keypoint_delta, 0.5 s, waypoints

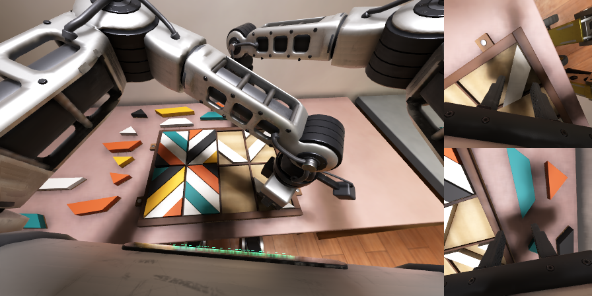R 50 352 412, 0 100 0, -2 0 100, 45. L 126 370 120, 0 100 0, -66 0 -75, 45. Base. Head 4 55. Camera 414, 0 82 57, 100 0 0

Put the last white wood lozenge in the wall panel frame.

R505500513 L429464542505500498495500505 B500500500 E500500
